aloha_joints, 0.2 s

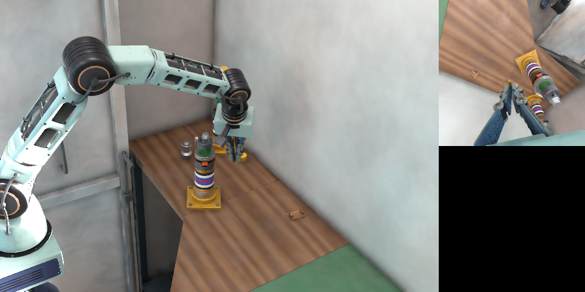R joints 27 30 20 87 9 54 -63, 617 -41 223, 23 26 -94, -75 66 -1, 4. Torso joints 332. Base. Camera -77 -1026 1092, 45 69 -57, 85 -52 4
[0.465, 0.523, 0.355, 1.518, 0.152, 0.939, -1.104, 0.03, 0.332, 0.000, 0.000, 0.000]

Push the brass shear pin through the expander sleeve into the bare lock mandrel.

[0.505, 0.475, 0.409, 1.532, 0.165, 1.032, -1.235, 0.00, 0.332, 0.000, 0.000, 0.000]
